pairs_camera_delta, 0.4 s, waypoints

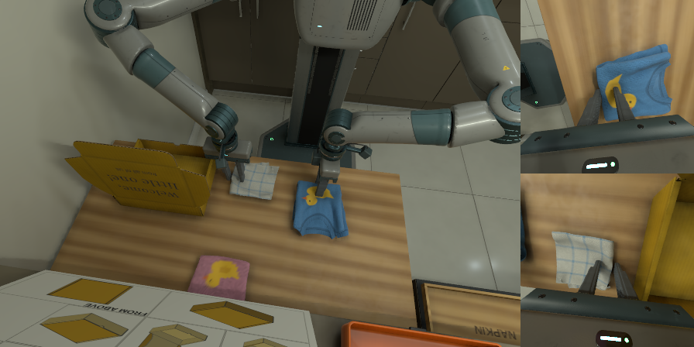R -79 10 958, 8 54 84, -98 -12 17, 33. L 184 43 931, -2 60 80, -12 79 -60, 30. Base. Camera 835, 1 -52 -85

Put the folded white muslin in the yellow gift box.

R: position x=+7 y=+1 z=+1 rotation rx=+0.2 ry=+0.3 rz=-0.2 grip=-16 | L: position x=-1 y=+5 z=-1 rotation rx=+0.1 ry=+0.0 rz=+0.0 grip=-13 | base forward=+0 left=+0 turn_left=+0.0
